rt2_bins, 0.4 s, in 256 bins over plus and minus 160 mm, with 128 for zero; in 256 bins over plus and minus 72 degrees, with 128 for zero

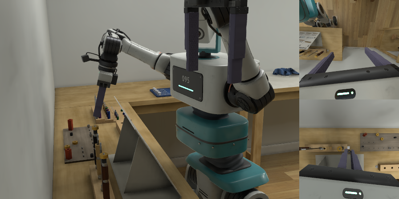R 425 -183 244, 25 -10 -96, -34 -94 1, 14. L 383 485 508, 0 0 -100, 0 100 0, 128. Base. Camera 770 1033 635, -41 -87 -27, -90 43 -2

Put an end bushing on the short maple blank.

0 141 200 127 128 128 139 254 128 128 128 128 128 128 0 128 128 128
